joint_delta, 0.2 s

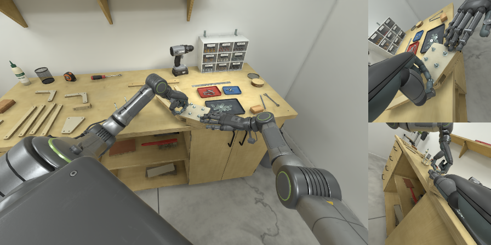R joints 64 -14 22 63 -67 -87, 682 244 910, -4 38 -92, -9 92 38, 27, tips 66 123 89, 30 164 123, 5 172 131, -20 166 123, -47 145 104. L joints 20 44 99 47 -79 0, 651 468 961, 0 1 -100, -97 23 1, 0, tips 21 -42 128, 22 -66 130, 8 -53 76, -12 -49 68, -26 -48 62. Torso joints 812. Camera 122 52 1545, 58 42 -70, 59 -81 0

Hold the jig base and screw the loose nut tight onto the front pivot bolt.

R509499485491503502485t500500500i500501499m501491507r500500500l500500500 L518517433636510293501t500493497i501506497m500500500r500500500l500499499
